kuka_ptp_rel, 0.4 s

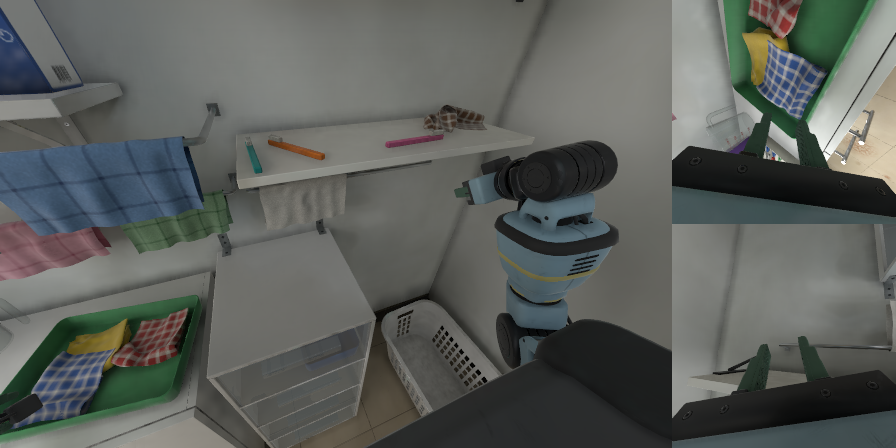R joints 49 31 19 131 20 -113 -5, 470 -469 1162, 77 -29 -57, 17 95 -25, 38. L joints 67 85 -73 126 30 -62 150, 442 459 926, 59 27 -76, -80 10 -59, 34. Torso joints 473. Base. Head -20 37. Camera 150 -30 1406, 75 -27 -60, -34 -94 0

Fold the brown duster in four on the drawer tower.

R: PTP_REL {A1 10.65, A2 17.24, A3 -8.45, A4 -10.15, A5 13.85, A6 -1.67, A7 19.42}
L: PTP_REL {A1 -0.04, A2 -0.03, A3 -0.04, A4 -0.13, A5 0.00, A6 0.12, A7 -0.03}
